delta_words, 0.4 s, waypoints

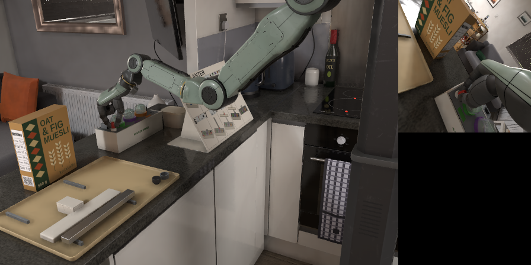R -349 488 1373, -2 98 17, -100 -3 2, 0, tips 20 43 149, 22 70 150, 8 54 76, -13 52 67. Base. Camera 603, -1 37 93, 100 4 0

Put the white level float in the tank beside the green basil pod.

R down 3 tipaway 0 open 2t500498500i500502500m500499501r500500500 B500500500
